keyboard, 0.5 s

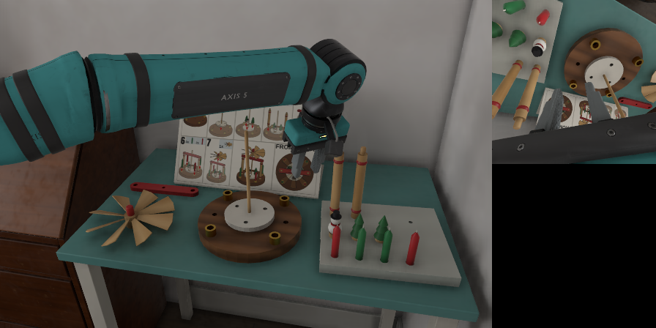R 107 389 687, -12 95 29, -93 0 -37, 34. Camera 1394, -2 48 88, 100 4 0

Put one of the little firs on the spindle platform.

> d94 f62 s14 i4 q14 j3
